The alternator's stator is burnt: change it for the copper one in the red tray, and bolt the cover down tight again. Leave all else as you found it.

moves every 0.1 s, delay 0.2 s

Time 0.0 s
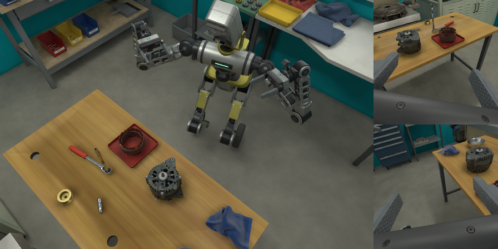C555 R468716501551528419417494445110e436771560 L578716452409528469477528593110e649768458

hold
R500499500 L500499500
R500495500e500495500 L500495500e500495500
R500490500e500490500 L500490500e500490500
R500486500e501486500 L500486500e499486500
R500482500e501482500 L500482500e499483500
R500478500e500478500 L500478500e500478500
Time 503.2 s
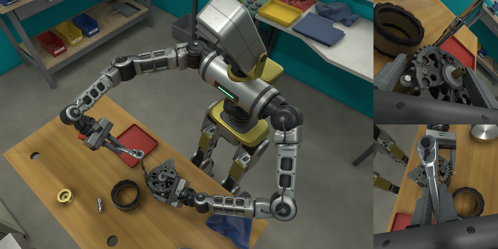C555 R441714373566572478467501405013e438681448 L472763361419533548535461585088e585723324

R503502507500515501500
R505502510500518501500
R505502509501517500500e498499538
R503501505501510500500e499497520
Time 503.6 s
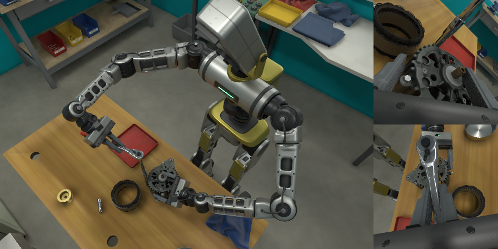C555 R442714375563571470457501410013e437682456 L472763361419533548535461585088e585723324

R501501501e500497506
hold
hold
hold
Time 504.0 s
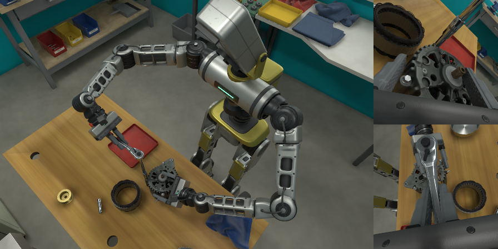C555 R443714377557572460443501418013e437681466 L472763361419533548535461585088e585723324

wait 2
R502501503501508500500
R505501507501515500500
R507502509500518500500
R507500507501517500500
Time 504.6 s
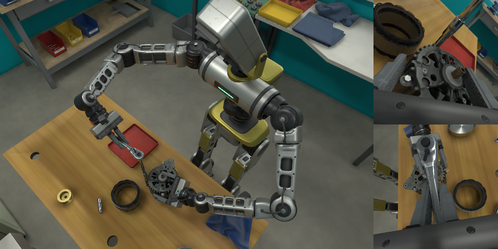C555 R444714378554572456436501423013e437681468 L472763361419533548535461585088e585723324

R504498504501510499500
R501499501501504499500
hold
R499499500
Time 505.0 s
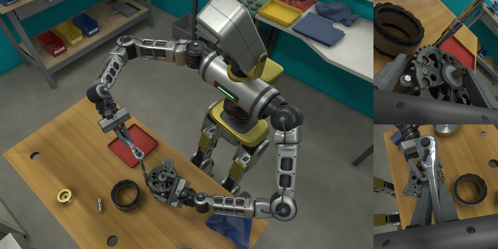C555 R447715381545572447424500436013e438681480 L472763361419533548535461585088e585723324

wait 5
R502500501500506499500
R504501503500511499500
R506501504500514499500
R507501503500515499500
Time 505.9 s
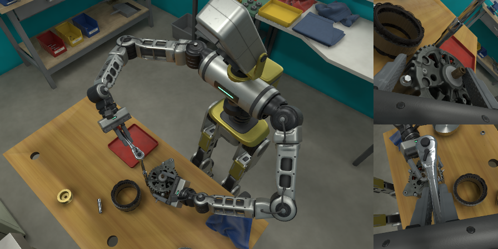C555 R447715381544572446422501437013e438681481 L472763361419533548535461585088e585723324

R507501503501516499500 L502510501504498495500
R506501502500516498500 L502510501504497495500
R503501501500511498500
hold
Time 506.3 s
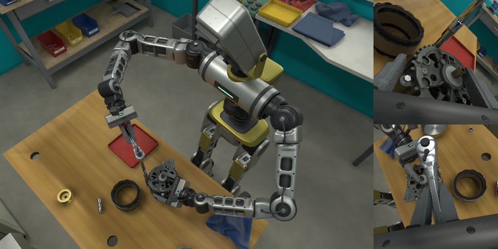C555 R450715383535572440413500450013e440680488 L472763361419533549535461585088e585723325

hold
R500500498500505499500
R500501498500506499500 L502510500504496495500
R502501499500511499500 L502510500504495495500
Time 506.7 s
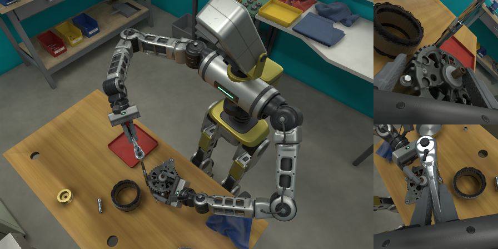C555 R451715384530572437409501458013e441679490 L472763361419532549536461585088e585723325

R504501500500516499500 L502510500504494495500
R504501500500518499500 L503510500504493495500
R503501500499517499500
R502501500499513499500 L503510500504493494500
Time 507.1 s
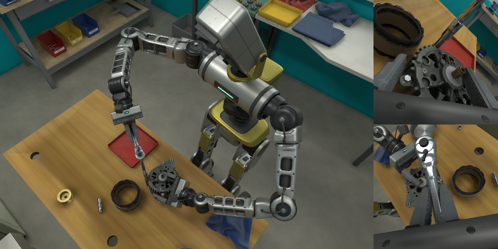C555 R452715384523572435405501468014e441679491 L472763361419532548535461585088e585724325

hold
hold
hold
R499501498499507500500
R500501499499509500500 L503510500504493494500
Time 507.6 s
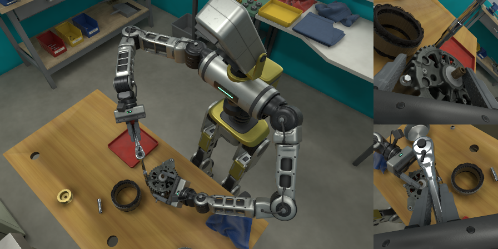C555 R453715384518572433403502476015e442678493 L472763361418531548535461585088e585724325

R501501499500512500500 L503510500504492494500
hold
R499501499499508501500
hold
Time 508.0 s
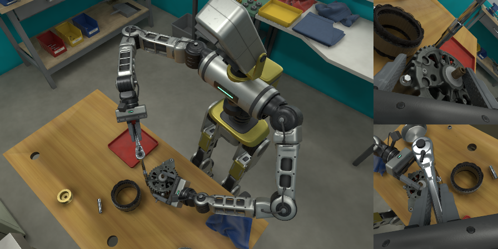C555 R454715384515572433402502481015e442678493 L472763361418531548535462585088e586725325

hold
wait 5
R495501498500499500500 L503510500504494493500
R492501497500491500500 L503510500504495493500
R490501496500487501500 L502510500504497493500
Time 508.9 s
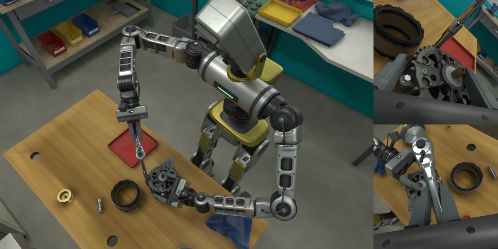C555 R454715384514572432402502481015e442678494 L472763361418531548535462585088e586725326

R489501496500486501500e496501490 L502510500504498494500
R491501495500486500500e495500487 L502510500504499494500
R491501495500485500500e495502485
R491501494500484500500e494502480 L502510500505499495500
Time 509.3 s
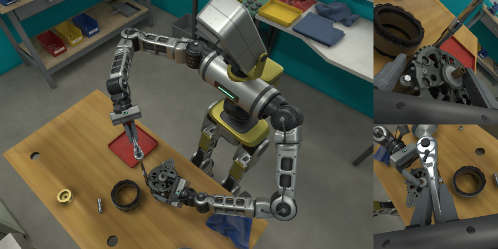C555 R452715384526572436407502464013e441679490 L472763361418532548535461586087e585724325

R490501493500483500500
R491501492500482501500
R492501492500483501500
R495501494500490500500
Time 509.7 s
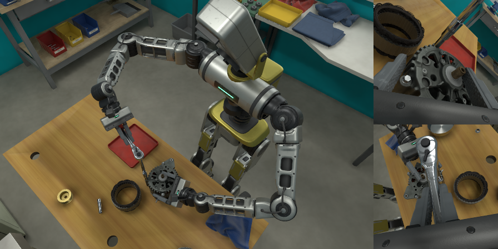C555 R447715381543572445420502440013e438680482 L472763361419533548535461585087e585723324

R498501497500497500500
hold
hold
hold
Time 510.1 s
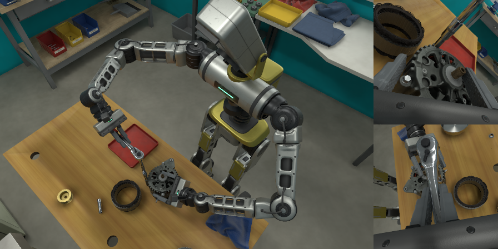C555 R445715379551572453431502428013e437681474 L472763361419533548535461585087e585723324

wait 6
R499499499
R499498498
R500495498
R499493499
R499494499
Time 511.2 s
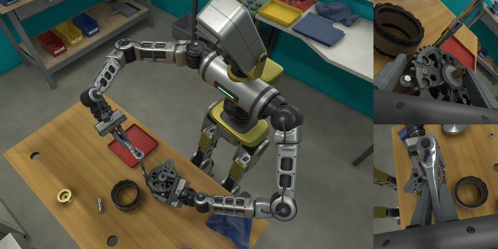C555 R445715379551572453431502428013e437681474 L472763361419533548535461585087e585723324

hold
hold
hold
hold
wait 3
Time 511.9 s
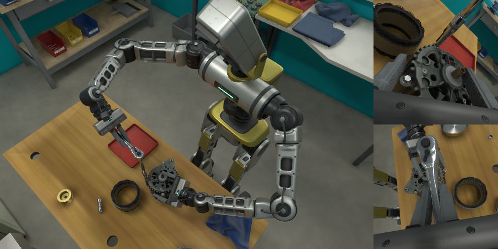C555 R445713379551572453431501428013e437680474 L472763361419533548535461585087e585723324

R500494500500498500500
R501490500500495500500
R504491500499491500500
R506496501499487499500
R508498502500484499500
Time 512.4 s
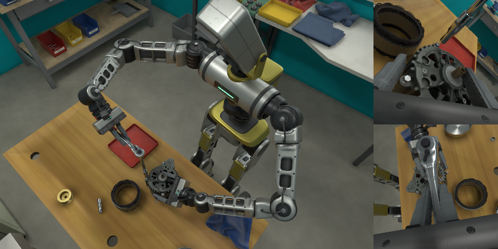C555 R446711379553572456435501424013e437679473 L472763361419533548535461585087e585723324

R508499502500483500500
R508499501500483500500
R508500501500483500500
R508500502500483500500
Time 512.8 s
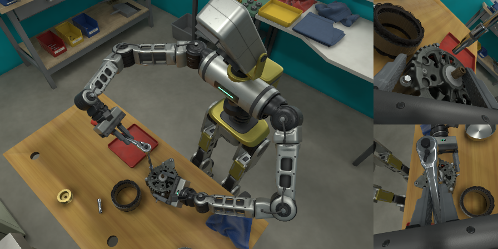C555 R450710380563572470455501411013e437680466 L472763361419533548535461585087e585723324

R508500502500483500500
R507499502499483500500
R507499502500483500500
R507500502500483500500e502495481
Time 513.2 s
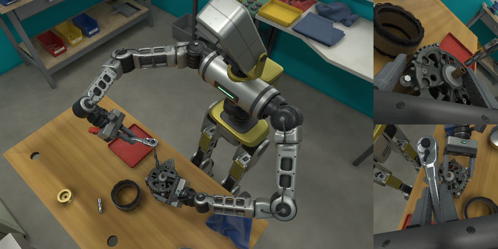C555 R454710382568572487480501402013e437680458 L472763361419533548535461585087e585723324

R506500502500484499500
R505500502500486499500
R504502501500489500500
R502506500500493500500
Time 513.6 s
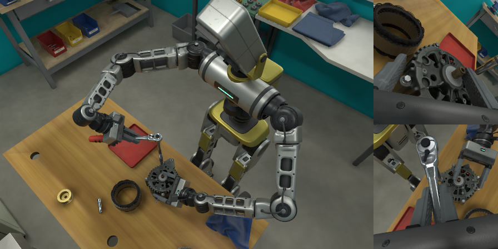C555 R457710383570572504505501400013e438679450 L472763361419533548535461585087e585723324

R500508500
R499505500500499499500
R499501499
hold
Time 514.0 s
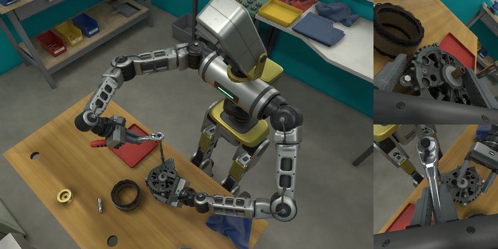C555 R458713383569572510514501401013e439679447 L472763361419533548535461585087e585723324

R499499499501500500500
hold
hold
hold
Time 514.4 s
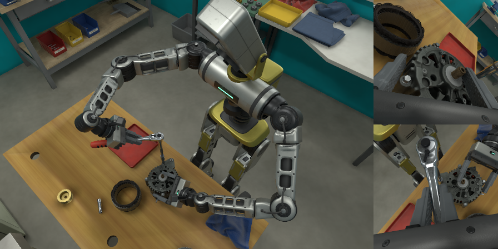C555 R458713383569572511515502401013e439680446 L472763361419533548535461585087e585723324

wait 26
R499501499
R499502500
R499502500
R499501499
R498502498
hold
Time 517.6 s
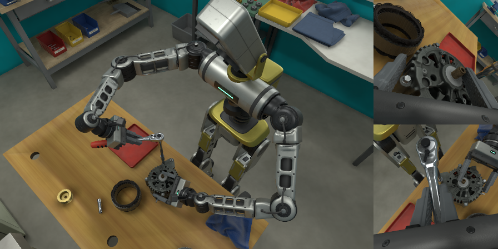C555 R458714383569572511514502401013e439680446 L472763361419533548535461585087e585723324

R498501499
hold
hold
hold
hold
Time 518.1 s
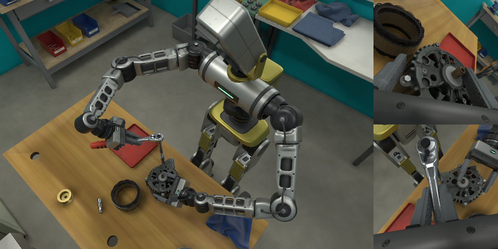C555 R457714383569571511515502401013e439680446 L472763361419533548535461585087e585723324

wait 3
R500501500
R501500501
R502500501
R501501501
hold
R499501500
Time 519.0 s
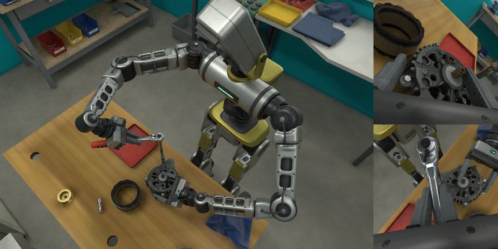C555 R458714384569572511514501401013e439680447 L472763361419533548535461585087e585723324

R499501499
R498501498
hold
R499501499
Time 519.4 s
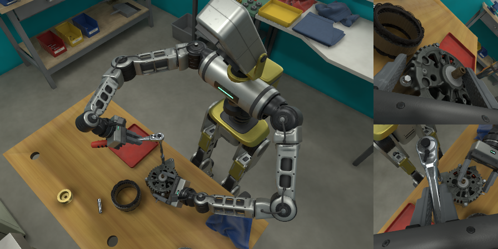C555 R458714384569572510514501401013e439680447 L472763361419533548535461585087e585723324

hold
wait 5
R499501498
R499502498501501501500
R499502503500508501500
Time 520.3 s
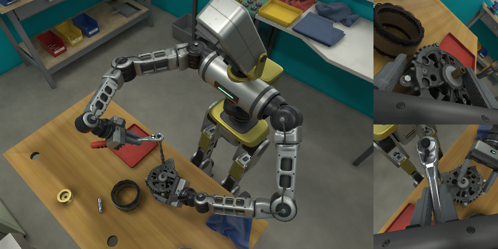C555 R458714383569571511514501401013e439680446 L472763361419533548535461585087e585723324

R499502508500515500500
R499502511500518500500
R500502510500517500500
R500502506500511500500
